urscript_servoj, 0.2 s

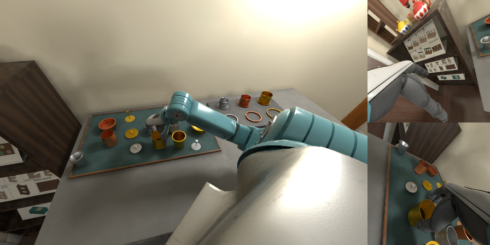R joints 14 41 -6 129 33 -85 24, 450 -296 866, 0 0 -100, 100 9 0, 51, tips 16 13 124, 21 79 125, 4 79 125. L joints 117 61 -103 120 66 -69 64, 516 257 1015, 0 0 -100, -100 0 0, 96, tips 15 12 123, 21 -106 124, 4 -106 125. Torso joints 272. Base. Head -52 45. Camera 132 -64 1329, 44 -55 -71, -79 -62 0
servoj([0.2381, 0.7241, -0.1039, 2.2470, 0.5716, -1.4876, 0.4211]) # right
rq_move(119) # right
set_thumb([0.016, 0.013, 0.124]) # right
set_index([0.021, 0.079, 0.125]) # right
set_middle([0.004, 0.079, 0.125]) # right
servoj([2.0357, 1.0723, -1.7997, 2.0971, 1.1460, -1.2127, 1.1223]) # left
rq_move(0) # left
set_thumb([0.015, 0.012, 0.123]) # left
set_index([0.021, -0.106, 0.124]) # left
set_middle([0.004, -0.106, 0.125]) # left
set_torso([0.272])
set_base([0.000, 0.000, 0.0000])
set_head([-0.9037, 0.7868])

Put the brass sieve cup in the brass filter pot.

servoj([0.2662, 0.7323, -0.0959, 2.2654, 0.5951, -1.5265, 0.4306]) # right
rq_move(159) # right
set_thumb([0.016, 0.029, 0.122]) # right
set_index([0.021, 0.068, 0.124]) # right
set_middle([0.004, 0.072, 0.124]) # right
set_head([-0.9026, 0.7865])
